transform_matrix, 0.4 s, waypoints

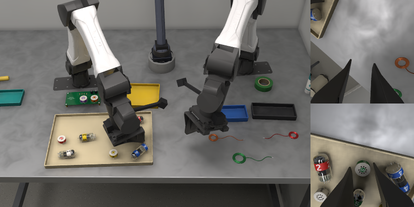R 352 -106 17, -5 10 -99, 94 35 -1, 39. L 396 51 71, 19 -24 -95, -35 89 -30, 39. Camera 1167 -111 955, -71 5 -70, 9 100 -2
right matrix: -0.351 0.935 -0.048 0.352 0.929 0.354 0.105 -0.106 0.115 -0.008 -0.993 0.017; gripper: 0.039
left matrix: -0.918 -0.346 0.194 0.396 -0.387 0.890 -0.243 0.051 -0.088 -0.298 -0.950 0.071; gripper: 0.039

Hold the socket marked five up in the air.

right matrix: -0.351 0.935 -0.048 0.352 0.929 0.354 0.105 -0.105 0.115 -0.008 -0.993 0.018; gripper: 0.028
left matrix: -0.918 -0.345 0.195 0.396 -0.386 0.890 -0.243 0.051 -0.089 -0.298 -0.950 0.071
